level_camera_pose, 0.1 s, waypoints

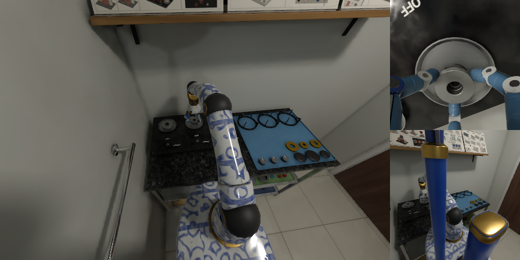R -6 648 645, 1 100 1, -62 0 79, 48, tips 0 -32 146, 28 16 146, -28 16 146. Base. Camera 761, 0 76 65, 100 0 0
R499662411501600501438500579048t500500500i500500500m500500500 B500500500

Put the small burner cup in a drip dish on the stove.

R499662411501600500438501579034t500511497i485492495m515492495
